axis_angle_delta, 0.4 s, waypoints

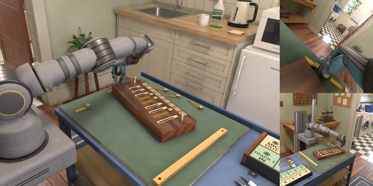R 552 169 55, -17 -2 -98, -13 99 0, 9, tips 13 24 105, 13 54 105, 5 37 63. Base. Camera -71 -576 540, 63 60 -49, 71 -70 5

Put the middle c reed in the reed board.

position: -1.1 -0.1 -2.7; rotation: -0.31 -0.14 0.94 0.4; gripper: 0.9; thumb: 0.0 0.0 -0.1; index: 0.0 0.0 0.0; middle: 0.0 0.0 0.0
base: 0.0 0.0 0.0
